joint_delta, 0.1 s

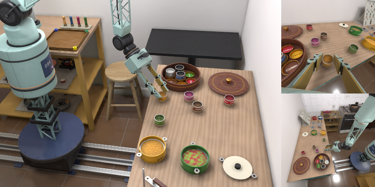R joints 2 56 125 -152 50 0, 851 -149 60, 65 -38 -66, -50 -86 0, 50. Torso joints 216. Camera 1015 -1374 1050, -17 76 -63, 98 19 -4

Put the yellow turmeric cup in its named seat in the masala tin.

R500497501499498500497
